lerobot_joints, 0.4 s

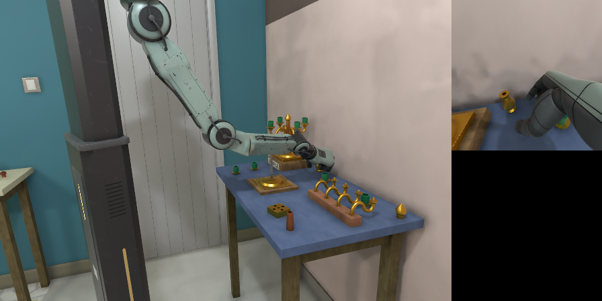R joints 16 24 59 29 -31 25, 801 -92 54, 47 54 -70, 75 -67 -1, 35, tips 19 19 149, 20 94 150, 8 53 90, -13 49 80. Torso joints 724. Base. Camera -294 -857 470, 58 78 -25, 80 -60 -5
{"j1.pos": 15.7, "j2.pos": 23.6, "j3.pos": 59.1, "j4.pos": 28.9, "j5.pos": -31.3, "j6.pos": 24.7, "grip.pos": 31, "thumb_x.pos": 19.2, "thumb_y.pos": 18.7, "thumb_z.pos": 148.7, "index_x.pos": 19.6, "index_y.pos": 93.7, "index_z.pos": 150.1, "middle_x.pos": 8.1, "middle_y.pos": 52.6, "middle_z.pos": 89.7, "ring_x.pos": -13.3, "ring_y.pos": 48.5, "ring_z.pos": 79.8, "t1.pos": 724.4, "forward.pos": 0.0, "left.pos": 0.0, "turn_left.pos": 0.0}

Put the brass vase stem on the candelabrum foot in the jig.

{"j1.pos": 16.5, "j2.pos": 24.6, "j3.pos": 58.1, "j4.pos": 34.3, "j5.pos": -30.0, "j6.pos": 22.1, "grip.pos": 36, "thumb_x.pos": 19.3, "thumb_y.pos": 14.5, "thumb_z.pos": 148.7, "index_x.pos": 19.7, "index_y.pos": 98.1, "index_z.pos": 150.1, "middle_x.pos": 8.1, "middle_y.pos": 52.6, "middle_z.pos": 90.3, "ring_x.pos": -13.4, "ring_y.pos": 48.3, "ring_z.pos": 80.3, "t1.pos": 724.4, "forward.pos": 0.0, "left.pos": 0.0, "turn_left.pos": 0.0}
